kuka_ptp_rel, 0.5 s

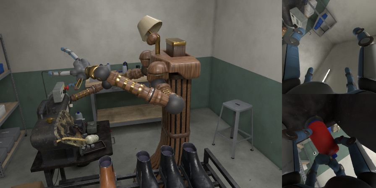R joints 25 69 -86 52 79 -32 -10, 1032 -110 871, 62 41 -67, 56 37 74, 39, tips 0 -85 179, 38 -1 182, 0 -26 113, -39 -1 182. L joints 95 93 -62 108 -30 35 50, 662 440 1524, 75 -66 0, 66 75 -4, 195, tips 0 110 179, 110 0 179, 0 -110 179, -110 0 179. Torso joints 325. Base. Camera 377 1746 1823, -10 -93 -36, -99 12 -4

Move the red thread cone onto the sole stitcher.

R: PTP_REL {A1 -0.50, A2 -0.72, A3 0.34, A4 -1.09, A5 0.25, A6 0.46, A7 -1.11}
